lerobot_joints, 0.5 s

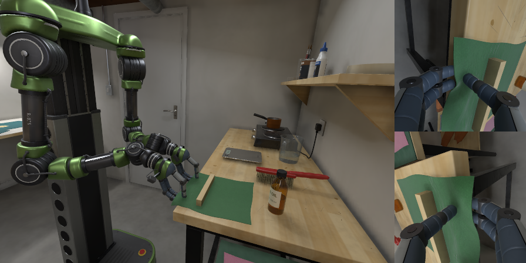R joints -32 -16 118 -57 -42 -123, 508 -85 909, 62 -3 -79, -79 4 -62, 11, tips 0 -13 145, 12 15 147, -12 15 147. L joints -35 -15 117 -58 -43 -122, 507 66 909, 61 2 -79, 79 2 61, 10, tips 0 13 145, 12 -15 146, -12 -15 146. Torso joints 638. Base. Camera 745 -630 1318, -30 92 -26, 95 32 4
{"right_j1.pos": -32.0, "right_j2.pos": -16.0, "right_j3.pos": 117.8, "right_j4.pos": -56.8, "right_j5.pos": -41.9, "right_j6.pos": -123.2, "right_grip.pos": 9, "right_thumb_x.pos": 0.0, "right_thumb_y.pos": -13.5, "right_thumb_z.pos": 145.4, "right_index_x.pos": 11.5, "right_index_y.pos": 15.1, "right_index_z.pos": 146.7, "right_middle_x.pos": -11.5, "right_middle_y.pos": 15.1, "right_middle_z.pos": 146.7, "left_j1.pos": -34.6, "left_j2.pos": -14.9, "left_j3.pos": 117.0, "left_j4.pos": -57.6, "left_j5.pos": -43.4, "left_j6.pos": -122.4, "left_grip.pos": 8, "left_thumb_x.pos": 0.0, "left_thumb_y.pos": 12.7, "left_thumb_z.pos": 145.5, "left_index_x.pos": 11.5, "left_index_y.pos": -14.8, "left_index_z.pos": 146.2, "left_middle_x.pos": -11.5, "left_middle_y.pos": -14.6, "left_middle_z.pos": 146.3, "t1.pos": 637.6, "forward.pos": 0.0, "left.pos": 0.0, "turn_left.pos": 0.0}

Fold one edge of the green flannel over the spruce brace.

{"right_j1.pos": -31.9, "right_j2.pos": -16.0, "right_j3.pos": 119.7, "right_j4.pos": -54.4, "right_j5.pos": -43.1, "right_j6.pos": -125.8, "right_grip.pos": 0, "right_thumb_x.pos": 0.0, "right_thumb_y.pos": -4.2, "right_thumb_z.pos": 145.5, "right_index_x.pos": 11.5, "right_index_y.pos": 4.9, "right_index_z.pos": 146.9, "right_middle_x.pos": -11.5, "right_middle_y.pos": 4.9, "right_middle_z.pos": 146.9, "left_j1.pos": -34.7, "left_j2.pos": -14.9, "left_j3.pos": 118.6, "left_j4.pos": -56.2, "left_j5.pos": -44.3, "left_j6.pos": -124.2, "left_grip.pos": 0, "left_thumb_x.pos": 0.0, "left_thumb_y.pos": 3.4, "left_thumb_z.pos": 145.5, "left_index_x.pos": 11.5, "left_index_y.pos": -7.5, "left_index_z.pos": 146.2, "left_middle_x.pos": -11.5, "left_middle_y.pos": -7.3, "left_middle_z.pos": 146.3, "t1.pos": 637.6, "forward.pos": 0.0, "left.pos": 0.0, "turn_left.pos": 0.0}
